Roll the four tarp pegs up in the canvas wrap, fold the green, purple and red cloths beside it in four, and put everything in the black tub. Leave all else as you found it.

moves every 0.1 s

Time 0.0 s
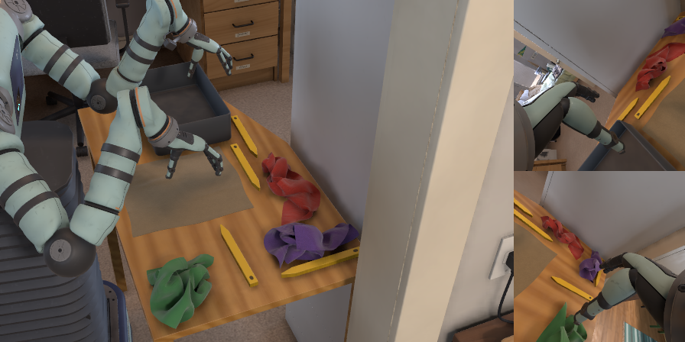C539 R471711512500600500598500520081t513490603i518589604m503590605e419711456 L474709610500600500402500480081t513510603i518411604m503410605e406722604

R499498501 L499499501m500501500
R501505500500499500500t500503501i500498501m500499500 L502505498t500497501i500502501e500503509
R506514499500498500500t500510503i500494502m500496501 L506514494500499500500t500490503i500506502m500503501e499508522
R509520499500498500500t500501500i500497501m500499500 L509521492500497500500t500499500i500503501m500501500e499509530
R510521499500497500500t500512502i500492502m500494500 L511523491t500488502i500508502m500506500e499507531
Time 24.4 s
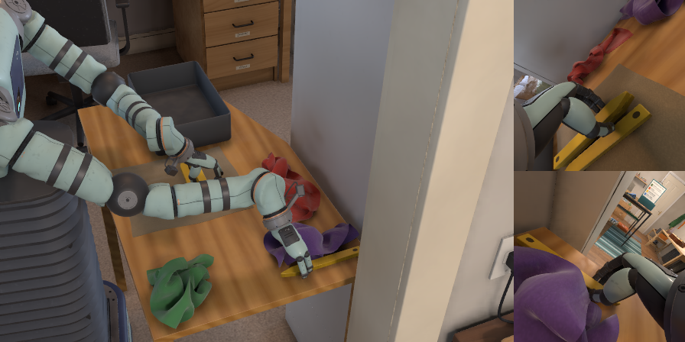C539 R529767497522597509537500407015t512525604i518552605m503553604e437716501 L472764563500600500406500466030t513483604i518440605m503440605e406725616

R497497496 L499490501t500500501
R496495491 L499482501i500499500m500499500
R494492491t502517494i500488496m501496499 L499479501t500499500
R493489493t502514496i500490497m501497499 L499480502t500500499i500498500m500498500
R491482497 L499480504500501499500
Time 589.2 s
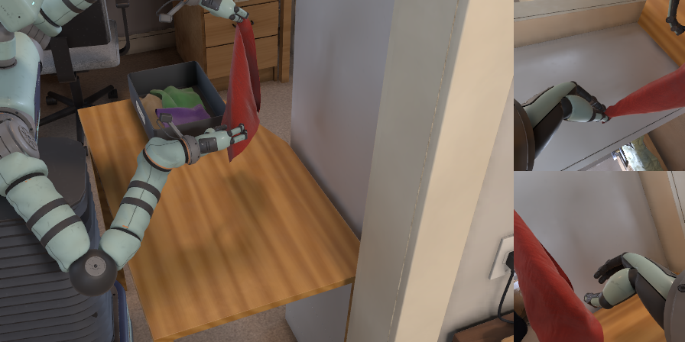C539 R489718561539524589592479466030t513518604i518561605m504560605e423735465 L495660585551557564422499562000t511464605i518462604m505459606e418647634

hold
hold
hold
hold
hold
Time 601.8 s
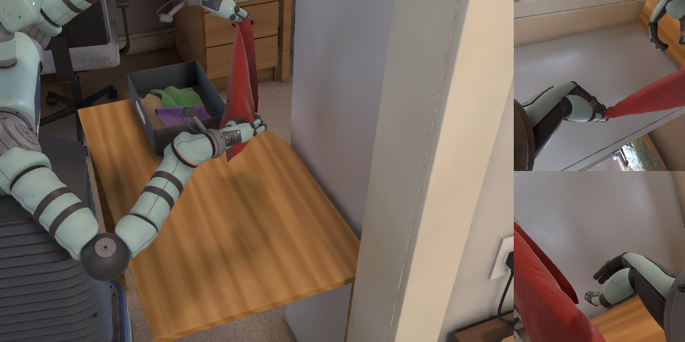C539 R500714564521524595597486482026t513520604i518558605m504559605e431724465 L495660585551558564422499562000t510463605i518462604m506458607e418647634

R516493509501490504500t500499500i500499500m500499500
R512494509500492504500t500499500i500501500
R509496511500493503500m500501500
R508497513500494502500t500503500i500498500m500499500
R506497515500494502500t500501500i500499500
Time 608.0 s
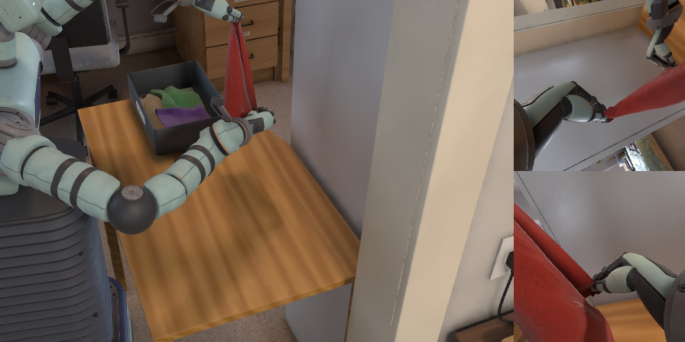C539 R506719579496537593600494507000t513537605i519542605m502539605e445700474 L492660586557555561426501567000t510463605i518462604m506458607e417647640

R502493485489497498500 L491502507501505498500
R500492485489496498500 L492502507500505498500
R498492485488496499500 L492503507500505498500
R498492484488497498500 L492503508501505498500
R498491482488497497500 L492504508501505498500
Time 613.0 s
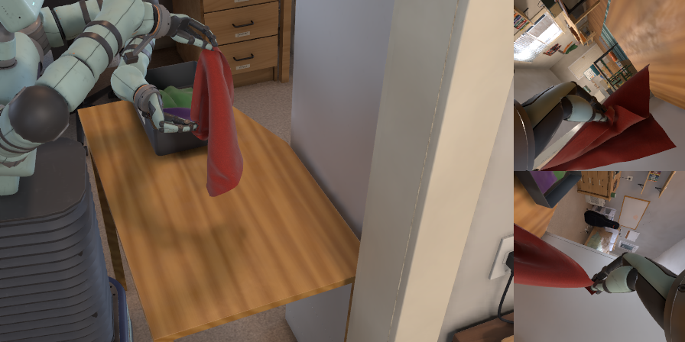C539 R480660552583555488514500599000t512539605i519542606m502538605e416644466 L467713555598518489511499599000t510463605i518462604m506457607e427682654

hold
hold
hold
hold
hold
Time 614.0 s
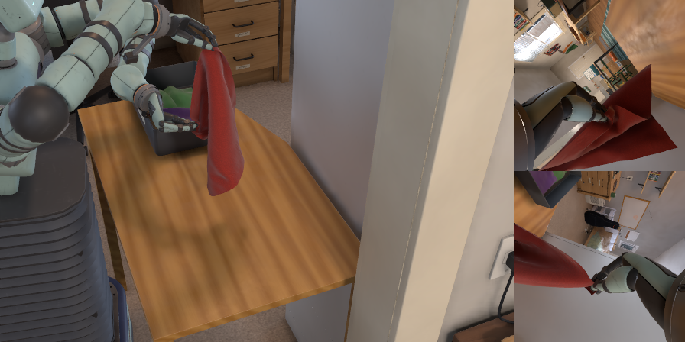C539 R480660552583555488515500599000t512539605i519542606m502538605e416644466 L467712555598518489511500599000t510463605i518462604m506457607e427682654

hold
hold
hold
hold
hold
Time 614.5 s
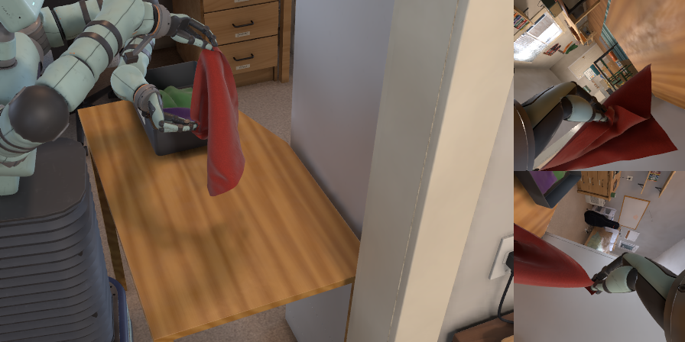C539 R480660552583555488515500599000t512539605i519542606m502538605e416644466 L467712555598518489511500599000t510463605i518462604m506457607e427682654

hold
L499500501t505478491i497511494
L499501501t504485494i498507497m498509495
L498502500t503499498i499497500m498500497
L498502500t503500499i500496501m499501498
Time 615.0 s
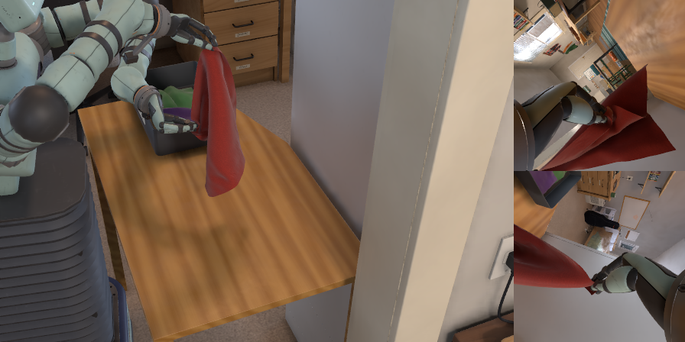C539 R480660552583555488515500599000t512539605i519542606m502538605e416644466 L467714555598518489511500599000t508464605i517462604m503457606e427683654

L498502501t505505499i501488502m500495498
L496502501t506501500i501491502m501499499
L494501501t506506500i501485500m501493499
L493501501t504503500m500498500
L492501501t502508499i500486497m500494500
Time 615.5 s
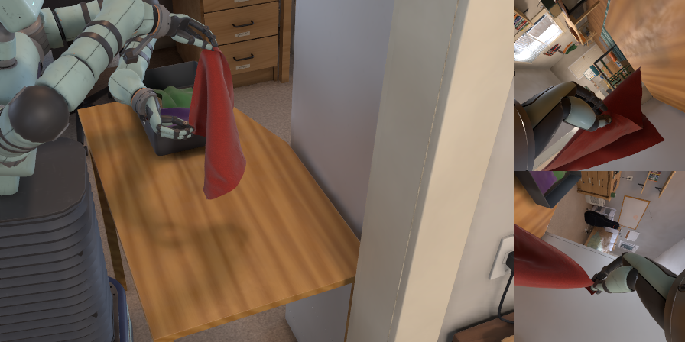C539 R480660552583555488515500599000t513539605i519542606m502538605e416644466 L465715556598518489511499599008t515470604i518448605m504451605e427685654

L491501501t499510500i500490499m500490500
L490502502499500499500t498513500i499491500m500486500
L489502502499500498500i500495501
L488502502500500497500i500498501
L487502502500500497500
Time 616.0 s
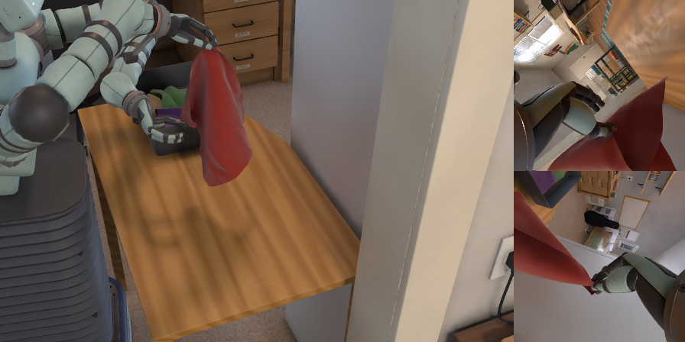C539 R480660552583555488515500599000t512539605i519542606m502538605e416644466 L459717556598515489511500599034t513484604i518437605m504437605e427689654

L485503502500500498500
L484503502500500498500e500507499
L482503502499500497500e500508499
L482502502e500510499
L489501502500500499500
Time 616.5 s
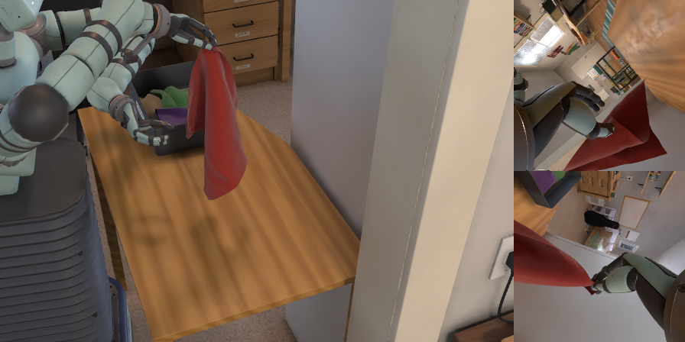C539 R480660552583555488515500599000t512539605i519542606m502538605e416643466 L451719557599511489511500599034t513484604i518438605m504437605e427693654

hold
hold
hold
hold
hold
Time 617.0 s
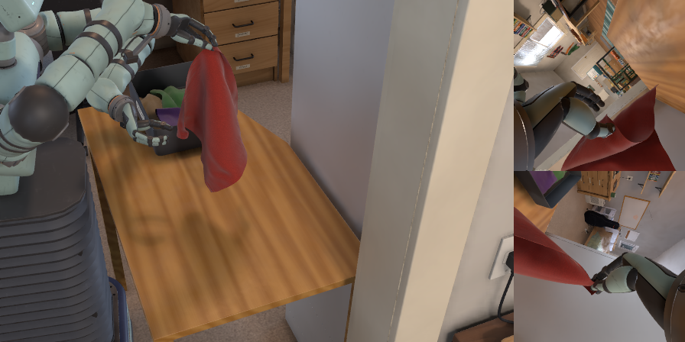C539 R480660552583555488515500599000t512539605i519542606m502538605e416644466 L451719557599511489511500599034t513484604i518438605m504437605e427694654

hold
hold
hold
hold
hold
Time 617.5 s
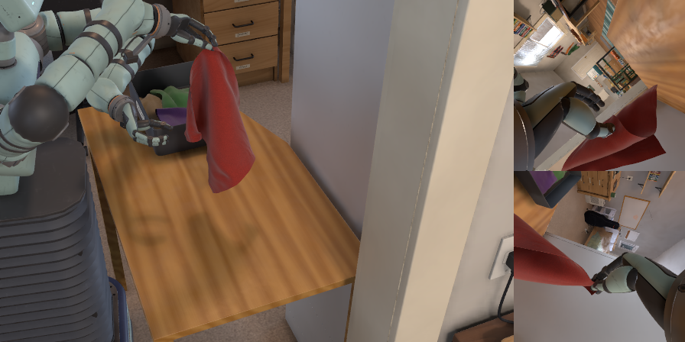C539 R480660552583555488515500599000t513539605i519542606m502538605e416644466 L451719557599511489511500599034t513484604i518438605m504437605e427694654

hold
hold
hold
hold
hold
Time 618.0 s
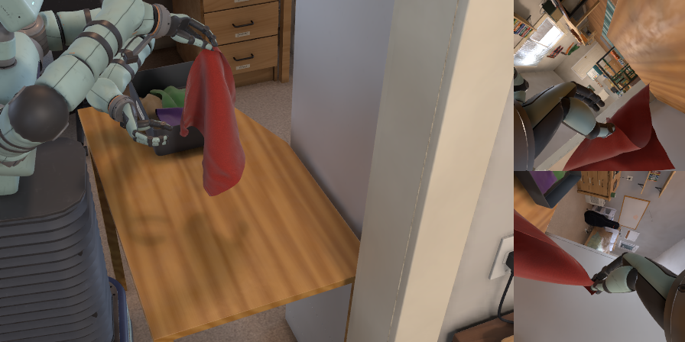C539 R480660552583555488515500599000t513539605i519542606m502538605e416644466 L451719557599511489511500599034t513484604i518438605m504437605e427694654

hold
hold
hold
hold
hold
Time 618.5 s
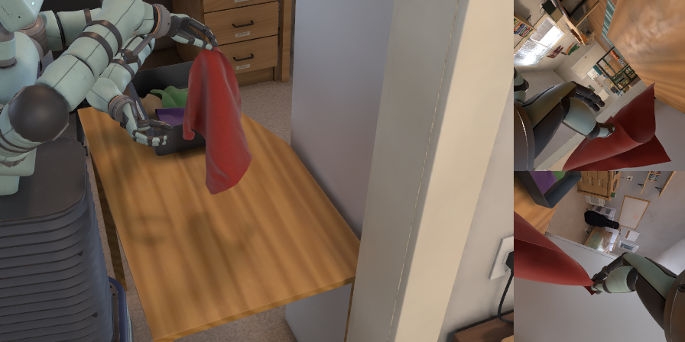C539 R480660552583555488515500599000t513539605i519542606m502538605e416644466 L451719557599511489511500599034t513484604i518438605m504437605e427694654

hold
hold
hold
hold
hold
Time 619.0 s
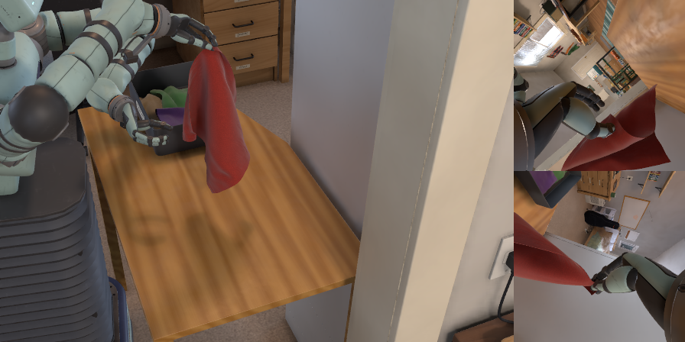C539 R480660552583555488515500599000t513539605i519542606m502538605e416644466 L451719557599511489511500599034t513484604i518438605m504437605e427694654

hold
hold
hold
hold
hold
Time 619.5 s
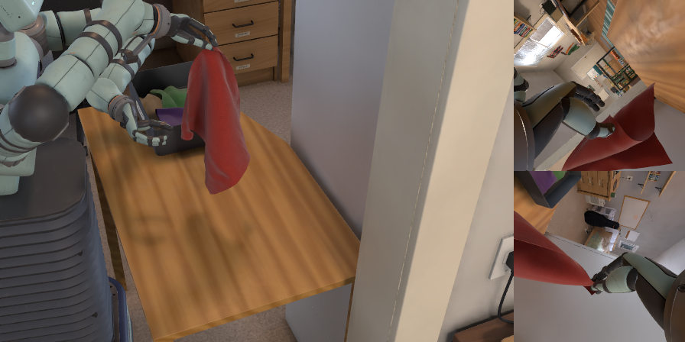C539 R480660552583555488515500599000t513539605i519542606m502538605e416644466 L451719557599511489511500599034t513484604i518438605m504437605e427694654

hold
hold
hold
hold
hold
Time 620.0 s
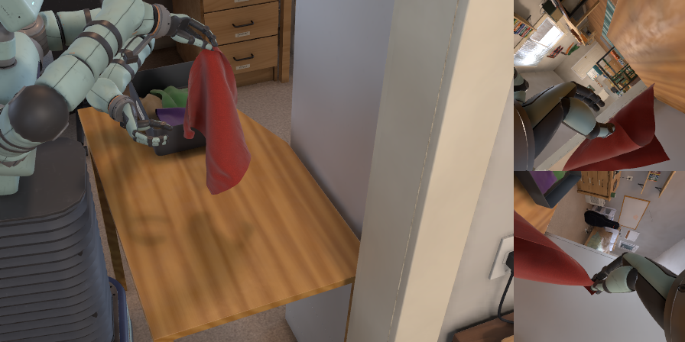C539 R480660552583555488515500599000t513539605i519542606m502538605e416644466 L451719557599511489511500599034t513484604i518438605m504437605e427694654

hold
hold
hold
hold
hold
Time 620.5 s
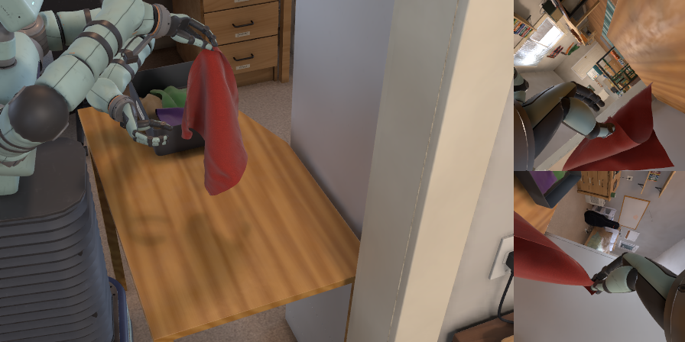C539 R480660552583555488515500599000t512539605i519542606m502538605e416644466 L451719557599511489511500599034t513484604i518438605m504437605e427694654

hold
hold
hold
hold
hold
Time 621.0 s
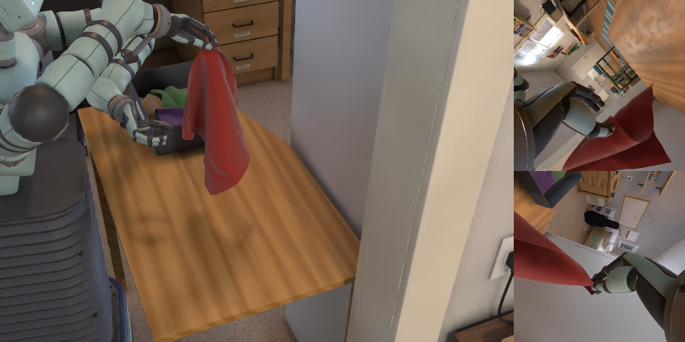C539 R480660552583555488515500599000t512539605i519542606m502538605e416644466 L451719557599511489511500599034t513484604i518438605m504437605e427694654

hold
hold
hold
hold
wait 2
R499498501
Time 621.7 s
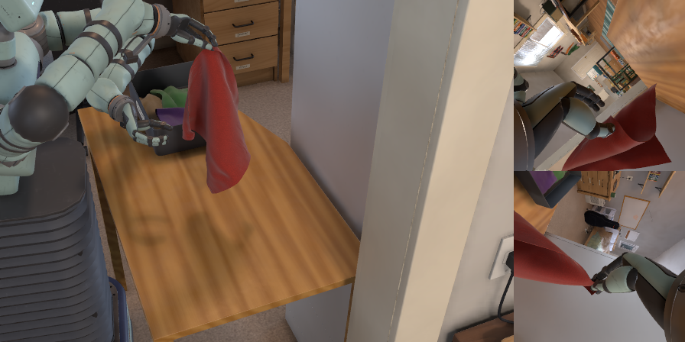C539 R480660552583555488515500599000t512539605i519542606m502538605e416644466 L451719557599511489511500599034t513484604i518438605m504437605e427694654

R499498502500502500500e505501503
R499498504500504500500e507500506
R499498505500505499500e507498508
R500499506500507500500e508496511 L498498501
R500498506500508500500e509495513
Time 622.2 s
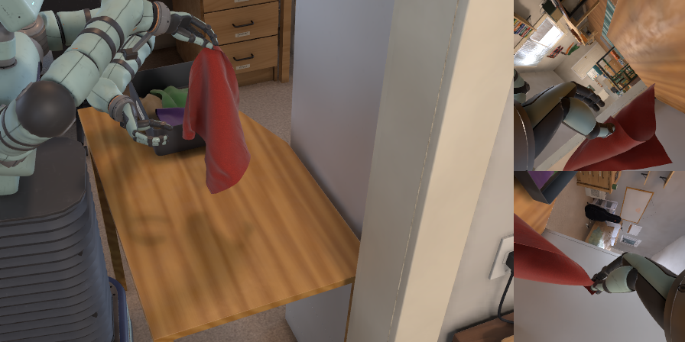C539 R480660553581555482522499597000t513539605i519542606m502538605e419643470 L451719557599511489511500599034t513484604i518438605m504437605e427694654

R500498507500509500500e510495516 L499499501500499500500
R500498509500511500500e512495518 L500498501500497499500
R500499509500512500500e513495521 L501498503500495499500
R501498509500512500500e509492523 L501497504500494500500
R501498510500513500500e509492525 L502496504500492500500
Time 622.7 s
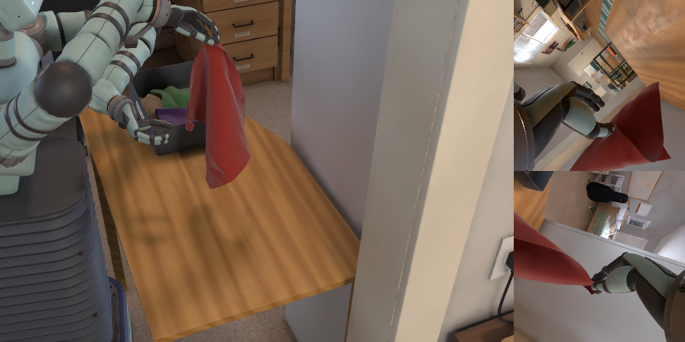C539 R481660557576556466542499591000t513539605i519543606m502538605e424639479 L452719558599511495505500600034t513484604i518438605m504437605e428696652

R501498510500514500500e511494527 L503496505500491500500
R501498511500514500500 L504496506500489500500
R501499511500514500500 L504496507500488499500i500499500
R501498510501515500500 L504495507500487499500
R501498510501515500500e507496530 L504495507500486499500
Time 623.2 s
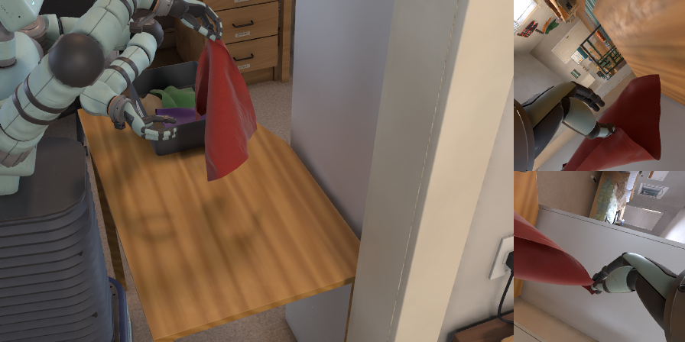C539 R482660562565556449563499578000t513539605i519543606m502538605e427634495 L454717562599510514486500599035t513484604i518437605m504437605e429703647

R501499510500514501500e507498530 L505495507500486500500
R502499510500514501500 L506495507500486500500
R502498509500513500500 L506495507500486499500
R501498509500512500500 L505495507500486499500e499517485
R501498508500512500500 L504495506500486499500e498516485
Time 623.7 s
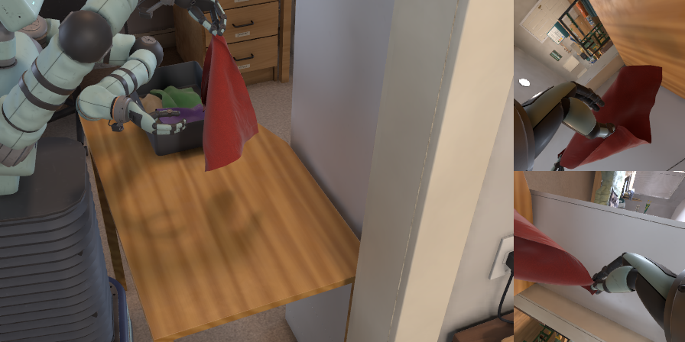C539 R483660566548558434581500559000t513540605i519543606m502538605e428632510 L458715567591510539461500592035t513484604i518437605m504437605e428713639

R501498507500511500500 L504495506500487499500
R501498507501510500500 L505496506500489499500
R501499506500509500500 L504497505500490499500t500501500
R500499505500507499500 L503497504500491500500
R500498504500505499500 L502497503501493500500
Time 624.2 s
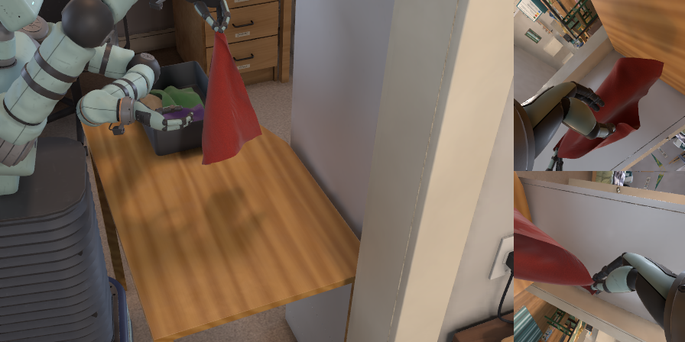C539 R484660570533558426591500541000t513540604i519543606m502538605e426631522 L461714571580510560440500580035t513485604i518437605m504437605e426721632

R500498502500504500500 L501497502501495499500
L500497502500497499500
R499499500500501500500
hold
hold
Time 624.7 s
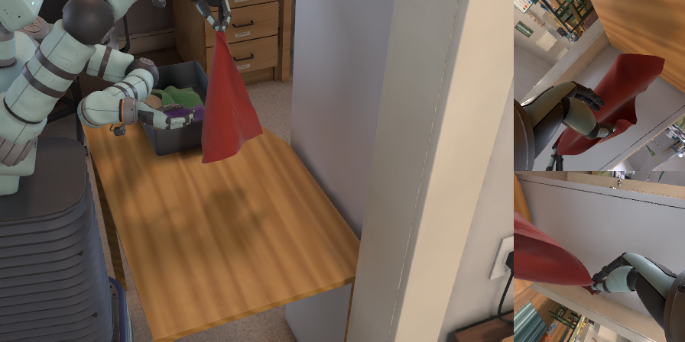C539 R484660571530559425593500537000t513540604i519543606m502538605e426631524 L461713572577509564436500577036t513485604i518437605m504437605e426723631

R498498500
hold
L499499499
R498498499
L499498499
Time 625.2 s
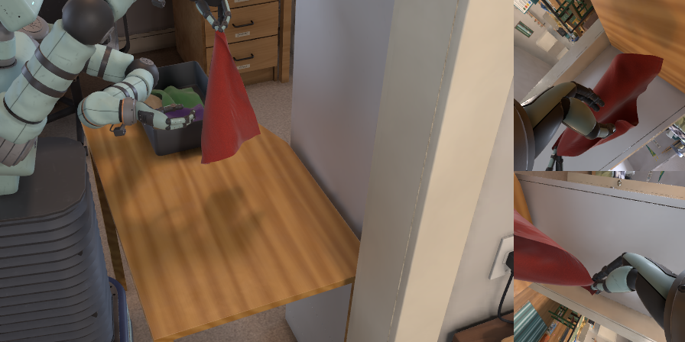C539 R484660571530558425593500537000t513540604i519543606m502538605e426631524 L461713572577509564436500577036t513485604i518437605m504437605e426723631

hold
hold
L499499500
hold
hold
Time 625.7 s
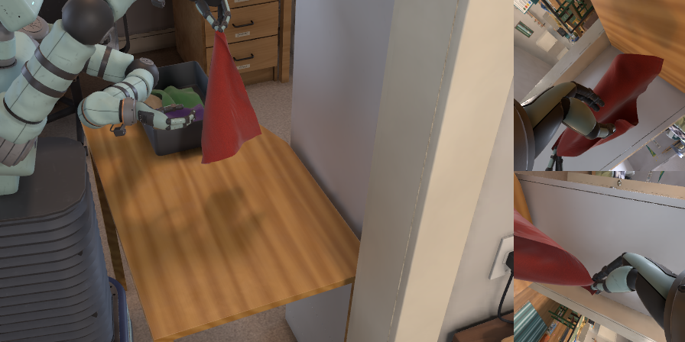C539 R484660571530559425593500537000t513540604i519543606m502538605e426631524 L462713571577509564436500577036t513485604i518437605m504437605e426723630

hold
hold
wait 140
L505498504503500502500t500499500i500501500
L511498508506501503500t500498500i500502500m500501500
L513498509507501503500t500495500i500503500
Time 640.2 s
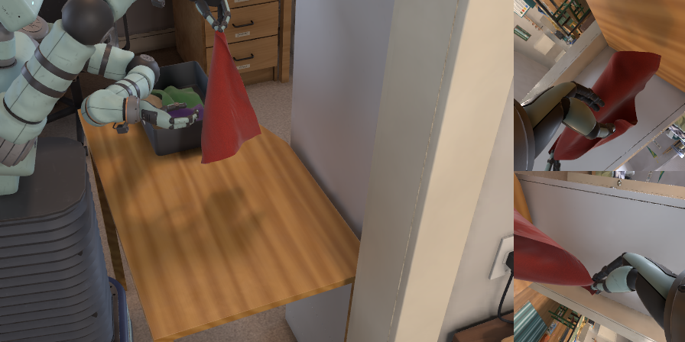C539 R484659570530559425593500537000t513540604i519543606m502538605e426631524 L464713573577508563437495577034t513484604i518438605m504437605e427720633

L512498509507501504500t500499500i500502500m500502500e506481513
L511498509506501504500t500497500i500503500m500501500e505482512
L510498508506501503500t500492499i500506499m500503500e503485511
L508498507504500502500t500499500i500501500m500500501e502487510
L507498507t500502500m500499500
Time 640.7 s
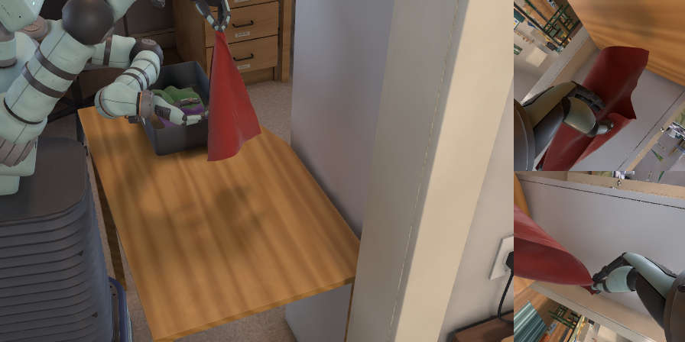C539 R484659571530559425593500537000t513540604i519543606m502538605e426631524 L471713578577505563438482577024t513478604i518443605m504440605e429713639

L507499507i500497500m500501500
L507499507m500501500
L507499507i500499500
L506499506
L505499506t500496500i500502500m500501500
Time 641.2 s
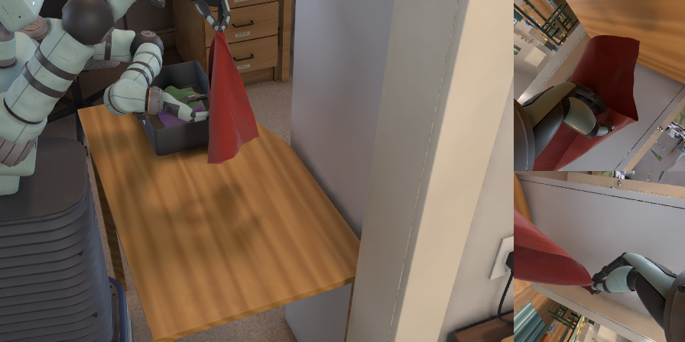C539 R484660571530559425593500537000t513540604i519543606m502538605e426631524 L475713581577506563438482577029t513481604i518440605m504440605e429709643

L504499505t500500501i500501500
L502499503t500497500i500502500m500502500
Lt500493499i500505499m500504499
Lt500494499i500504500
Lt500497500i500502500
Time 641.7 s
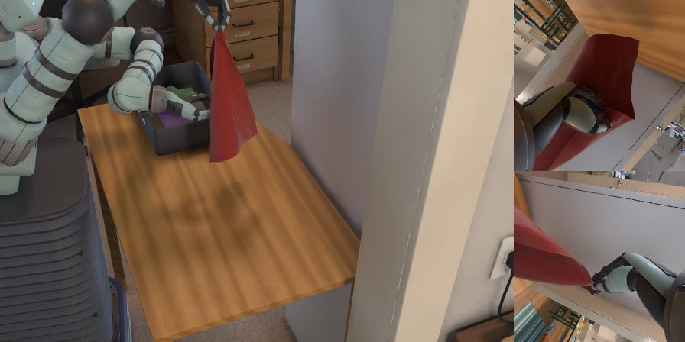C539 R484660571530558425593500537000t513540604i519543606m502538605e426631524 L477713583577506563438482577019t513475604i518445605m504444605e428708645

Lm500501500
Lt500501500
hold
Lt500501500
hold
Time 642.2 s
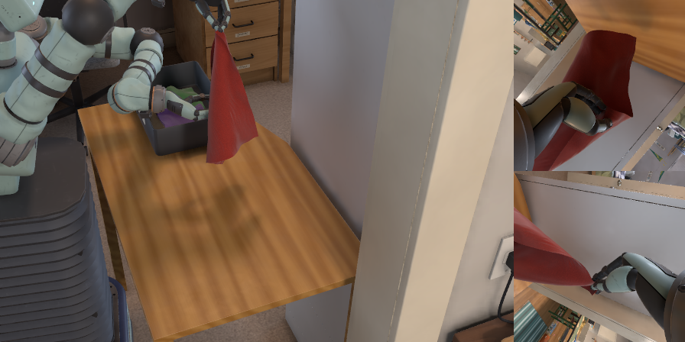C539 R484659571530558425593500537000t513540604i519543606m502538605e426631524 L477713583577506563438482577018t513475604i518445605m504445605e428708645

hold
Lt500501500
hold
hold
hold
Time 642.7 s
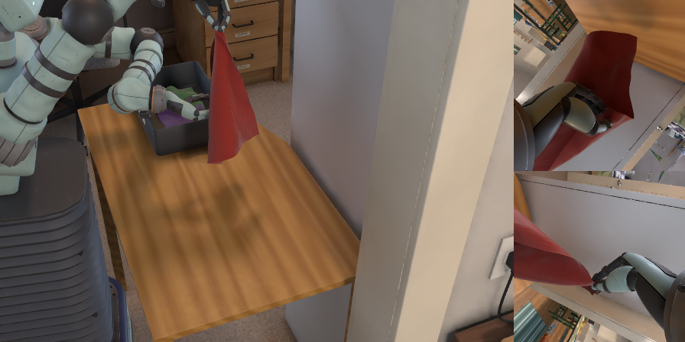C539 R484659571530558425593500537000t513540604i519543606m502538605e426631524 L477713583577506563438482577019t513477604i518445605m504445605e428708645

hold
hold
hold
hold
hold
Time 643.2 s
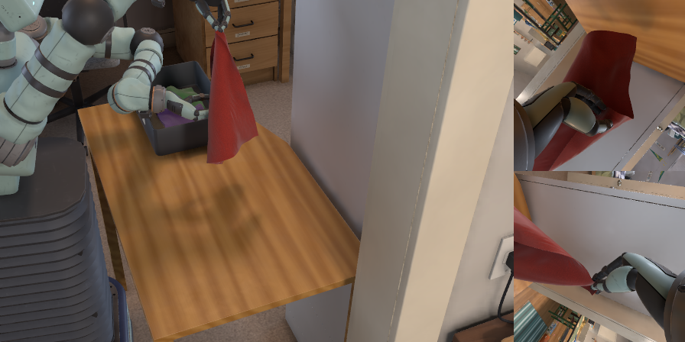C539 R484660571530558425593500537000t513540604i519543606m502538605e426631524 L477713583577506563438482577019t513477604i518445605m504445605e428708645

Lt500504501i500496501m500496501
hold
Li500496500
Lt500502500
hold
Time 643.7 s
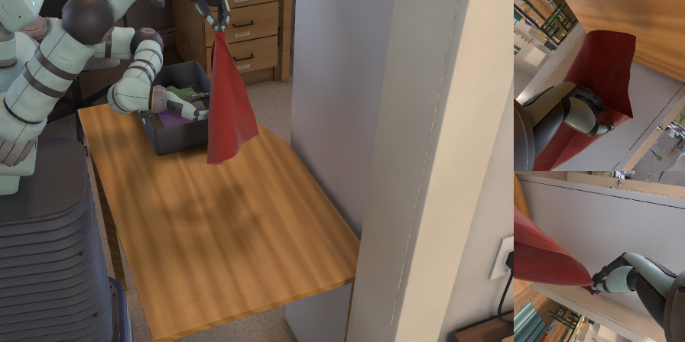C539 R484660571530558425593500537000t513540604i519543606m502538605e426631524 L477713583577506563438482577027t513480605i518441605m504441605e428708645

hold
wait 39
L495498497t500501500i500499500m500499500
L492498494t500502500i500498500m500498500
L491498493m500498500
L491498493t500502500m500498500
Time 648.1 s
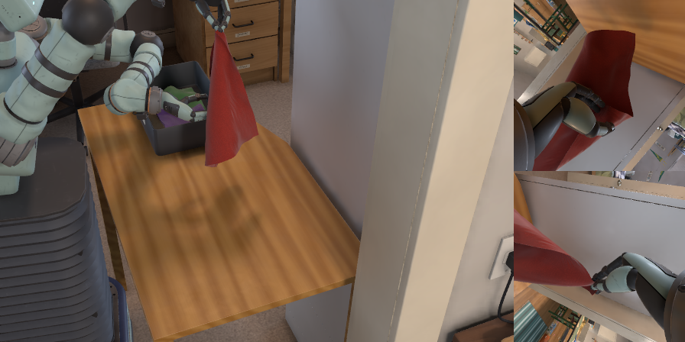C539 R484660571530558425593500537000t513540604i520543606m502538605e426631524 L474713581577506563438482577031t512482605i518439605m504439606e429710643

L491498493i500499500m500498500
L491498493t500502500i500498500m500498500
L491498494e500501494
L491498494
L494498496
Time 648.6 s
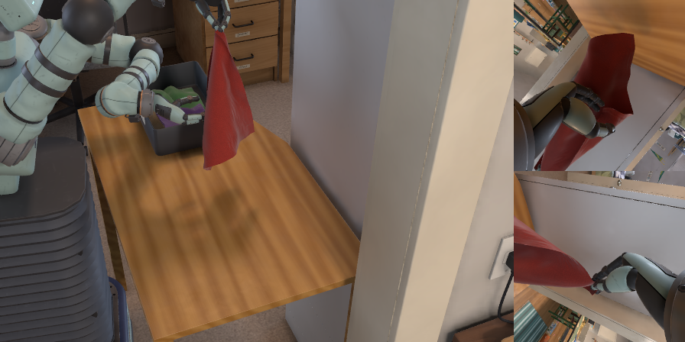C539 R484659571530559425593500537000t513540604i520543606m502538605e426631524 L470713578577506563438482577035t512484605i518436605m504437606e428713638

hold
hold
hold
hold
L498498500
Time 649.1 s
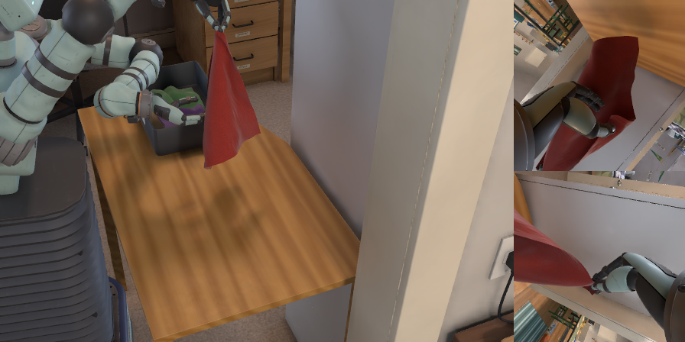C539 R484660571530558425593500537000t513540604i520543606m502538605e426631524 L470713577577506563438482577035t512485605i518436605m504437606e428713638

hold
hold
hold
hold
hold
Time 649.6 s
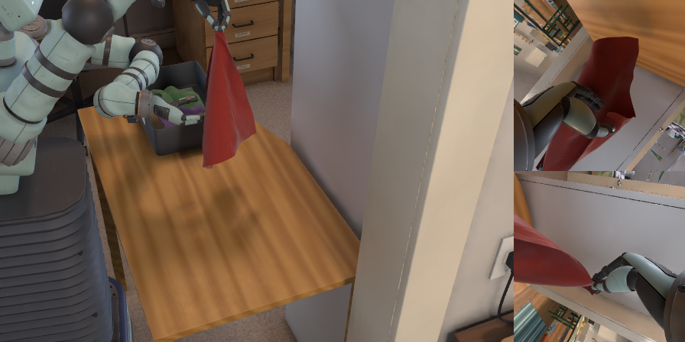C539 R484660571530559425593500537000t513540604i520543606m502538605e426631524 L470713577577506563438482577035t512485605i518436605m504437606e428713638

hold
hold
hold
hold
hold
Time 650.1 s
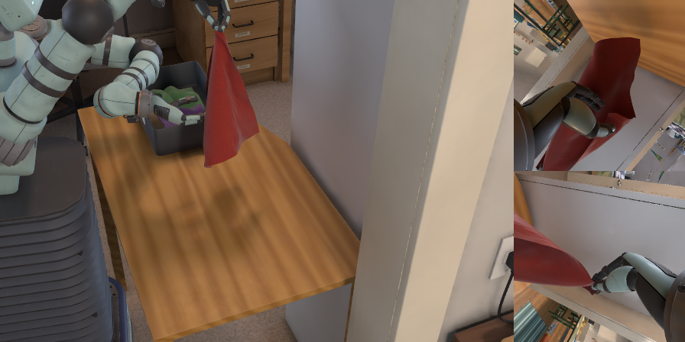C539 R484660571530559425593500537000t513540604i520543606m502538605e426631524 L470713577577506563438482577035t512485605i518436605m504437606e428713638

hold
hold
hold
hold
hold
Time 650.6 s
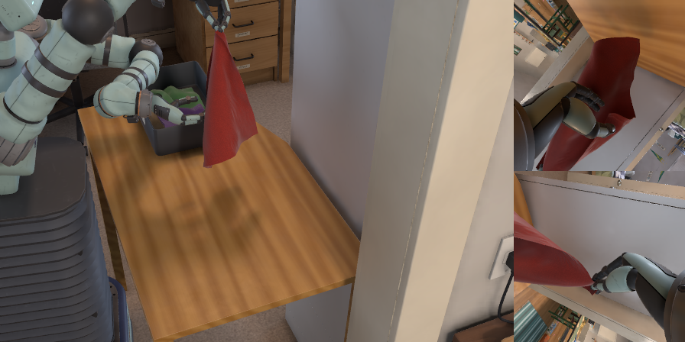C539 R484660571530559425593500537000t513540604i520543606m502538605e426631524 L470713577577506563438482577035t512485605i518436605m504437606e428713638

hold
hold
hold
hold
hold
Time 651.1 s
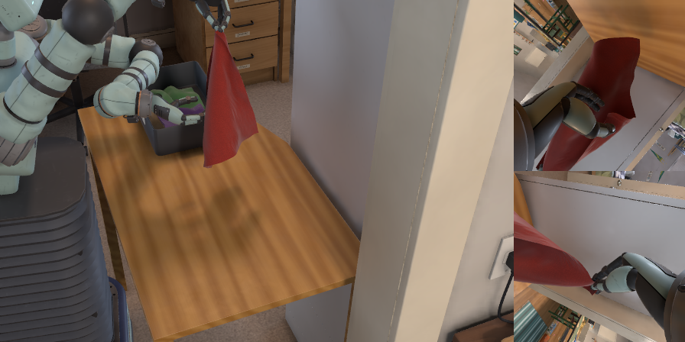C539 R484660571530559425593500537000t513540604i520543606m502538605e426631524 L470713577577506563438482577035t512485605i518436605m504437606e428713638

hold
hold
hold
hold
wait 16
L501499500m500499500
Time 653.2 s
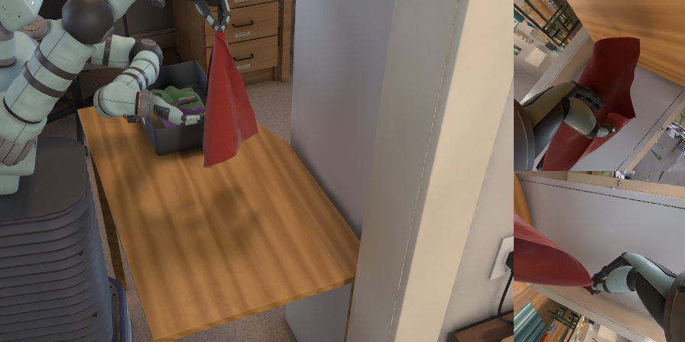C539 R484660571530559425593500537000t513540604i520543606m502538605e426631524 L470713577577506563438482577035t512485605i518436605m504437606e428713638

L503499500t501501500
L504499501
L504499501
L503499502
L503499502
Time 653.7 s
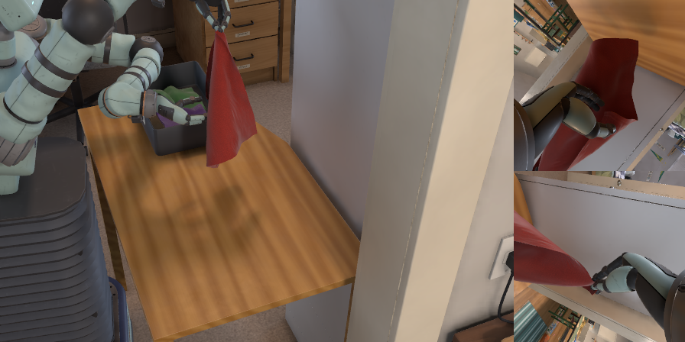C539 R484660571530559425593500537000t513540604i520543606m502538605e426631524 L472713578577506563438482577037t513485605i518436605m504436606e429711639

L503499503
L503498503
L503498503
L503499504
L503499505
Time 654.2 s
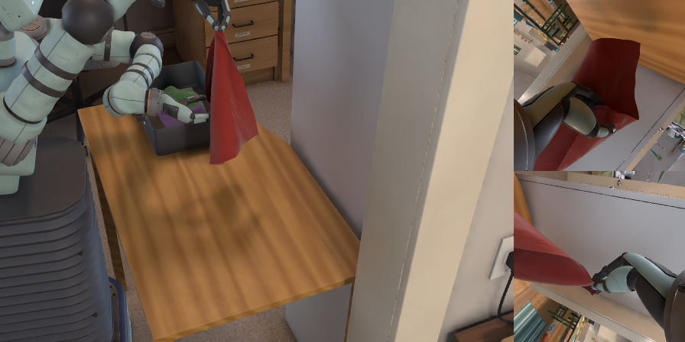C539 R484660571530559425593500537000t513540604i520543606m502538605e426631524 L475713580577506563438482577037t513485605i518436605m504436606e429710641

L503499505
hold
hold
L499498500
hold
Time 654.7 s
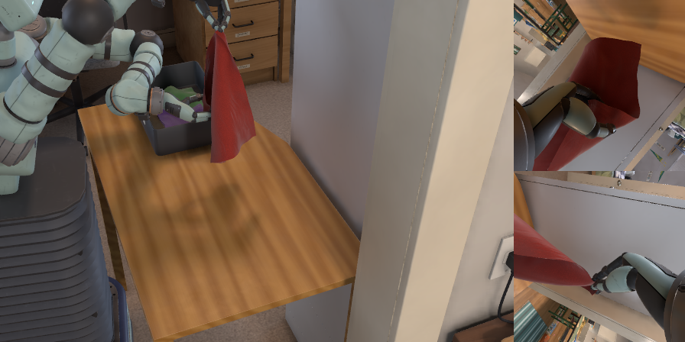C539 R484659571530559425593500537000t513540604i520543606m502538605e426631524 L476713581577506563438482577037t513485605i518436605m504436606e429709643

hold
hold
hold
hold
hold
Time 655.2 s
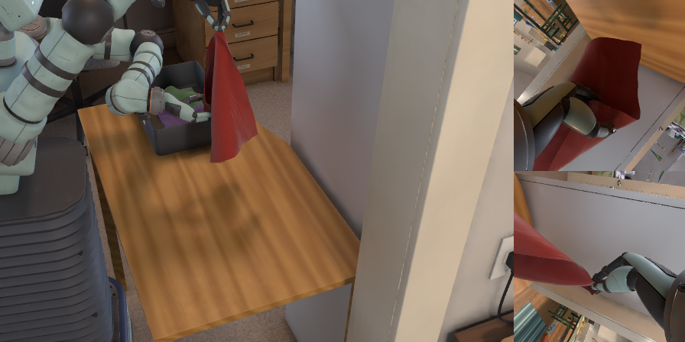C539 R484660571530559425593500537000t513540604i520543606m502538605e426631524 L476713581577506563438482577037t513485605i518436605m504436606e429709643

hold
hold
hold
hold
hold
